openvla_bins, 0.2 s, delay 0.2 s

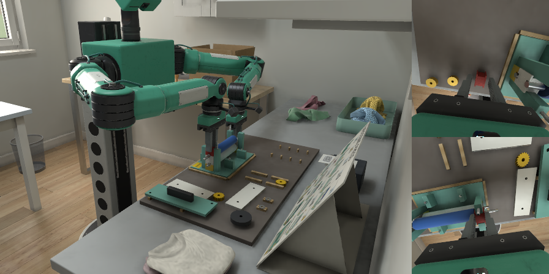R 19 34 1131, -1 94 35, -52 29 -80, 22. L 127 12 1389, 0 93 36, -50 31 -81, 39. Base. Camera 546, 1 -93 -36

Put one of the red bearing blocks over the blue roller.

128 129 128 128 128 128 86 128 128 128 128 128 128 0 128 128 128
